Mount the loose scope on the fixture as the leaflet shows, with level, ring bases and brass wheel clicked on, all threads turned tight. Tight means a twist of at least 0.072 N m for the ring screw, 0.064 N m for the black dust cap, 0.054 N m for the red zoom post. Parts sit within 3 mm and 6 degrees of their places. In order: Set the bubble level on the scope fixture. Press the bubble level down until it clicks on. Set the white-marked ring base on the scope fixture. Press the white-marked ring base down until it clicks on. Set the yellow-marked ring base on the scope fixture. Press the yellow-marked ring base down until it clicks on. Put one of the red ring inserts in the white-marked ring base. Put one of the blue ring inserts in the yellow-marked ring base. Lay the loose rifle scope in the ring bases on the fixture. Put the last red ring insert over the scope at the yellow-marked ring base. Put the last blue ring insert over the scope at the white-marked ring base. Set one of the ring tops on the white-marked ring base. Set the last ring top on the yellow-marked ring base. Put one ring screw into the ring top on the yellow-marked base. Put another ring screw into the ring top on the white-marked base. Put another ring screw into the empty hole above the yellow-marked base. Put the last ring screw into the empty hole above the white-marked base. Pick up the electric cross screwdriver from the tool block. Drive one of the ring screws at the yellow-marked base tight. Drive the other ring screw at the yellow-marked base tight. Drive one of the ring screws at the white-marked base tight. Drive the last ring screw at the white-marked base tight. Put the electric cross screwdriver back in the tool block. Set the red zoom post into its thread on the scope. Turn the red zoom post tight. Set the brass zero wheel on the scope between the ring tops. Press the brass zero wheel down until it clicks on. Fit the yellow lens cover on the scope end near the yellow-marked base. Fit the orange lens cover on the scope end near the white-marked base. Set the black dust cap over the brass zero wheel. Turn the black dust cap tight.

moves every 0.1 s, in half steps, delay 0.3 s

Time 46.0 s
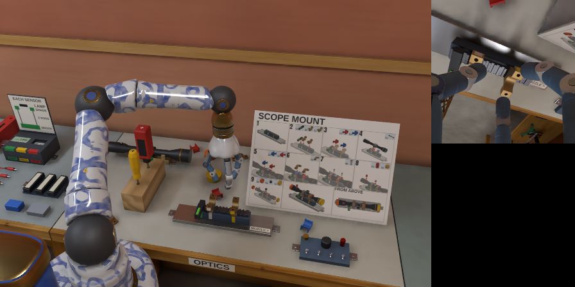C535 R501695484503599490594494467043t500471647i526515647m474515647e418629480

R481588550479476492500e475576529
R487578525485482493500t500499500e479558520
R493552507493490496500e487534511
R498526499498496499500
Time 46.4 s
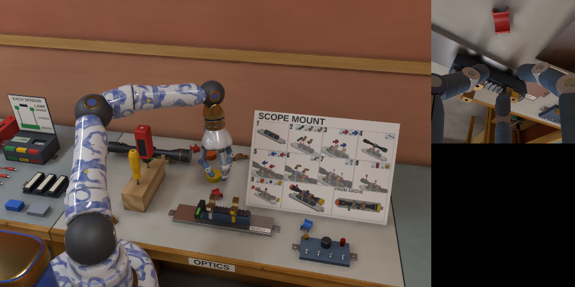C535 R497702498509597475598487484036t500474647i523513647m477513647e415638485

hold
hold
hold
hold
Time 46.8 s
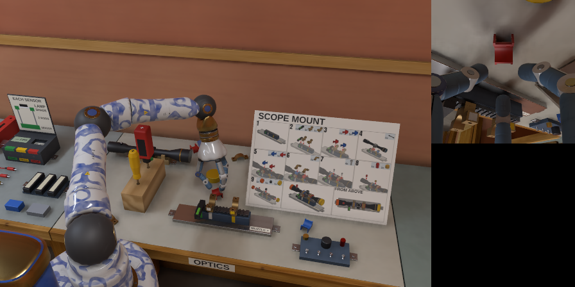C535 R495714501515594469598483494038t500473647i523514647m477514647e412647488

R502506497
R504516493
R506528490
R507534488
R506530487
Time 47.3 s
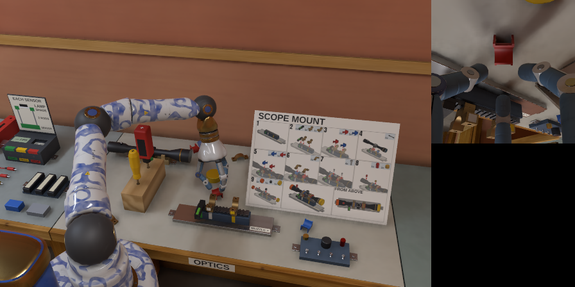C535 R495715500515594469598483494038t500473647i523514647m477514647e412647488

R504522490
R502512497
hold
hold
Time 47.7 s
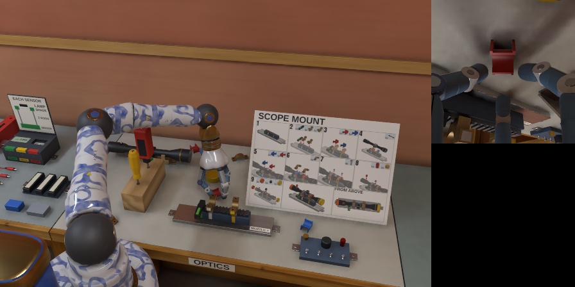C535 R497721498514594469598483494038t500473647i523514647m477514647e413650489

hold
Rt500506500i495497500m505497500
Rt500511500i490494500m510494500
Rt500503499i495497498m505497498
Rt500501500i499499500m502499500
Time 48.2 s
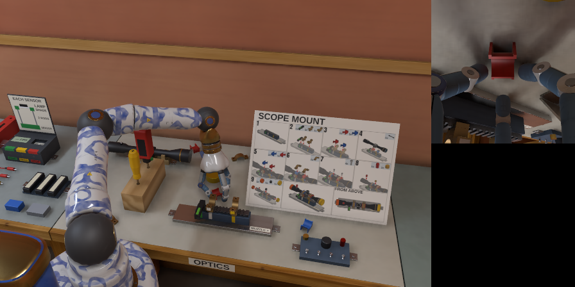C535 R497723498515594469598483494038t500473647i523514647m477514647e413650489

Rm503498500
Rt500506499i495496499m504497499
Rt500507498i492495497m506496497
hold
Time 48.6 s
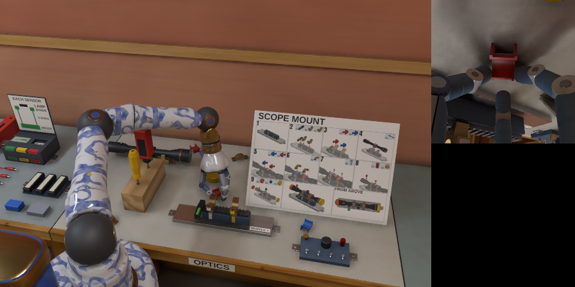C535 R497723498515594469598483494026t500478647i518511646m483510646e413650489

hold
Ri495494497m501500500
Ri496493497
hold
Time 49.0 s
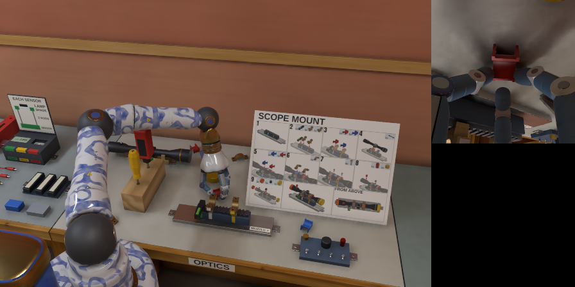C535 R497723498515594469598483494019t500480647i516512647m488506644e413650489

hold
hold
hold
hold
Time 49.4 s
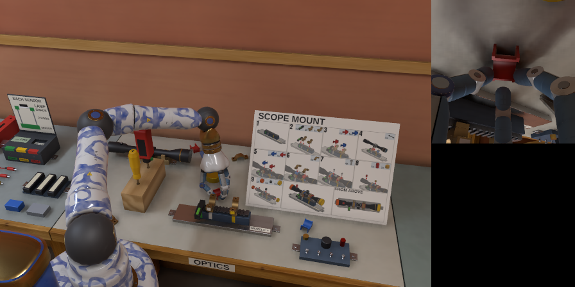C535 R497723498515594469598483494019t500480647i516512646m489507644e413650489

R500482500
R501460498499504502500
R501428498497514505500e519476495
R503402495495528509500i497492498e538470495
R500390474493542515500e553458490
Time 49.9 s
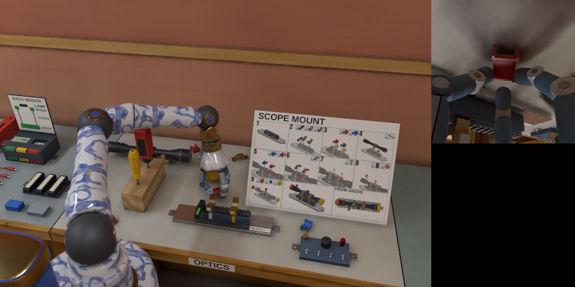C535 R497720498514594469598483494019t500480647i516512646m489507644e413649489

R493396446495552520500e559450484
R486428412495556523500e547458484
R482466388498556522500e538456481
R481504397499548521500e531458479
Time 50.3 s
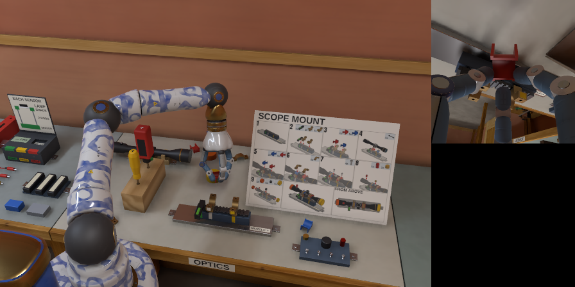C535 R497703496503594465597488476019t500480647i517511647m489507644e419642487

R485526418500536516500
R492538455499522509500
R498538485500510504500
R499524497499504502500
